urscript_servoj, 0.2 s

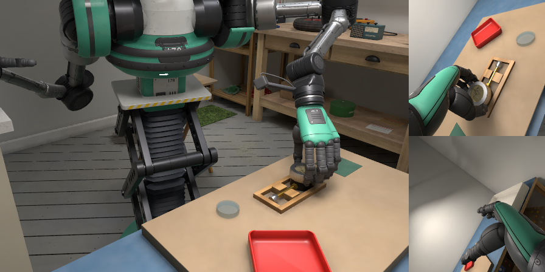R joints -30 3 65 143 -70 48 -142, 318 -385 1099, 70 71 10, 71 -70 4, 96, tips 15 -12 123, 21 106 124, 4 106 125, -13 107 122, -28 104 102. L joints 111 55 -118 114 58 -46 59, 522 153 879, -1 -1 -100, -96 28 1, 50, tips 15 -15 124, 21 -81 125, 3 -80 125, -12 -74 122, -28 -76 109. Torso joints 235. Base. Camera 1026 -291 1248, -84 36 -41, 39 92 1
servoj([-0.5234, 0.0462, 1.1379, 2.5029, -1.2209, 0.8306, -2.4833]) # right
rq_move(0) # right
set_thumb([0.015, -0.012, 0.123]) # right
set_index([0.021, 0.106, 0.124]) # right
set_middle([0.004, 0.106, 0.125]) # right
set_ring([-0.013, 0.107, 0.122]) # right
set_little([-0.028, 0.104, 0.102]) # right
servoj([1.9364, 0.9542, -2.0640, 1.9915, 1.0096, -0.8083, 1.0237]) # left
rq_move(121) # left
set_thumb([0.015, -0.015, 0.124]) # left
set_index([0.021, -0.081, 0.125]) # left
set_middle([0.003, -0.080, 0.125]) # left
set_ring([-0.012, -0.074, 0.122]) # left
set_little([-0.028, -0.076, 0.109]) # left
set_torso([0.235])
set_base([0.000, 0.000, 0.0000])

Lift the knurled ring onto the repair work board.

servoj([-0.5234, 0.0415, 1.1320, 2.4998, -1.2221, 0.8323, -2.4927]) # right
servoj([1.8817, 0.8407, -2.0071, 2.0038, 0.8800, -1.1602, 1.5644]) # left
rq_move(161) # left
set_thumb([0.019, -0.045, 0.117]) # left
set_index([0.020, -0.061, 0.122]) # left
set_middle([0.004, -0.070, 0.123]) # left
set_torso([0.237])
set_base([0.000, 0.000, 0.0001])
